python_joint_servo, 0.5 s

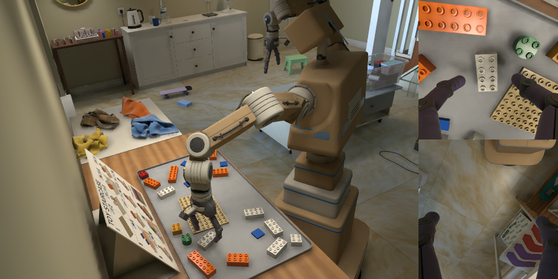R joints 154 22 -115 100 -84 53 69, 348 -213 272, 0 0 -100, 0 100 0, 126, tips 0 -74 146, 0 74 147. L joints 20 119 -60 78 -54 35 -116, 126 727 50, 0 0 -100, 99 -12 0, 61, tips 0 39 146, 0 -39 146. Torso joints 354. Base. Camera -360 1306 814, 53 -69 -50, -82 -57 -8
right.servo_j([2.685, 0.384, -2.008, 1.746, -1.460, 0.926, 1.196])
right.gripper.move(0.126)
right.move_thumb(0.000, -0.074, 0.146)
right.move_index(0.000, 0.074, 0.147)
left.servo_j([0.356, 2.073, -1.048, 1.360, -0.935, 0.615, -2.030])
left.gripper.move(0.061)
left.move_thumb(0.000, 0.039, 0.146)
left.move_index(0.000, -0.039, 0.146)
torso.move(0.354)
base.move(0.000, 0.000, 0.000)

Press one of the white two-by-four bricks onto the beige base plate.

left.servo_j([0.380, 2.035, -1.091, 1.361, -0.900, 0.578, -2.017])
left.gripper.move(0.019)
left.move_thumb(0.000, 0.017, 0.146)
left.move_index(0.000, -0.016, 0.147)
